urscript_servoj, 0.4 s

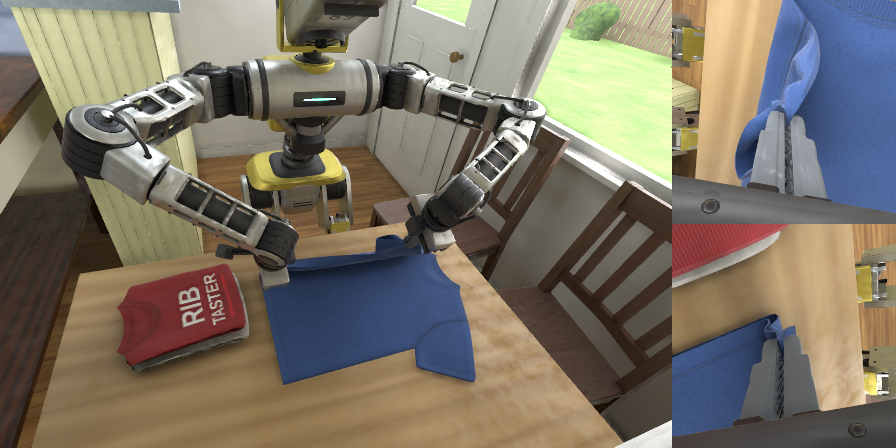R joints 97 37 -122 105 -61 77 -34, 308 -162 823, -53 0 -85, -85 0 53, 3. L joints 92 38 -101 100 112 -92 -30, 359 152 881, -43 0 -90, 90 0 -43, 2. Torso joints 363. Base. Camera 833 -240 1395, -71 31 -64, 33 94 9
servoj([1.6983, 0.6415, -2.1321, 1.8241, -1.0704, 1.3495, -0.5980]) # right
rq_move(248) # right
servoj([1.6028, 0.6680, -1.7677, 1.7420, 1.9569, -1.6134, -0.5287]) # left
rq_move(250) # left
set_torso([0.363])
set_base([0.000, 0.000, 0.0000])

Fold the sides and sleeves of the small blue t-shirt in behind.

servoj([1.6497, 0.6035, -2.1213, 1.7159, -1.0087, 1.4135, -0.6667]) # right
rq_move(254) # right
servoj([1.5267, 0.5628, -1.7792, 1.4894, 1.9990, -1.6869, -0.6677]) # left
rq_move(254) # left
set_base([0.000, 0.000, -0.0005])
